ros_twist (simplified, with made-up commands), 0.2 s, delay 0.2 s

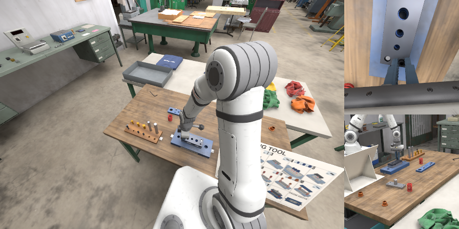R 343 261 81, -1 -1 -100, -94 -33 1, 12. Base. Camera -8 182 766, 56 26 -78, 42 -91 0

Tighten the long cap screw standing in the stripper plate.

twist: {linear: {x: 0.000, y: 0.000, z: 0.000}, angular: {x: -0.02, y: -0.01, z: -1.74}}
gripper: {position: 0.000}
cmd_vel: {linear: {x: 0.000, y: 0.000}, angular: {z: 0.00}}
